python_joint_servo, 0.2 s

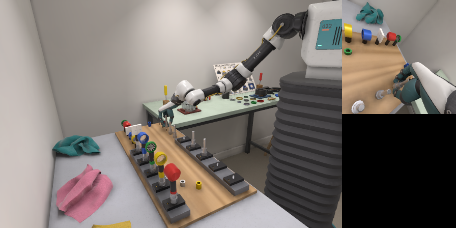R joints 7 38 76 3 -70 69, 412 -597 51, 0 0 -100, 34 -94 0, 13, tips 15 30 124, 25 57 126, 6 60 125, -10 41 59, -21 40 53. Torso joints 442. Base. Camera 1096 114 459, -67 -66 -34, -69 72 -4
arm.servo_j([0.126, 0.661, 1.321, 0.054, -1.215, 1.204])
arm.gripper.move(0.013)
arm.move_thumb(0.015, 0.030, 0.124)
arm.move_index(0.025, 0.057, 0.126)
arm.move_middle(0.006, 0.060, 0.125)
arm.move_ring(-0.010, 0.041, 0.059)
arm.move_little(-0.021, 0.040, 0.053)
torso.move(0.442)
base.move(0.000, 0.000, 0.000)

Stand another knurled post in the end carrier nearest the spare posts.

arm.servo_j([0.075, 0.750, 1.469, 0.163, -1.269, 1.150])
arm.gripper.move(0.000)
arm.move_thumb(0.016, 0.043, 0.120)
arm.move_index(0.022, 0.049, 0.122)
arm.move_middle(0.006, 0.053, 0.122)
arm.move_ring(-0.010, 0.041, 0.057)
arm.move_little(-0.021, 0.041, 0.052)
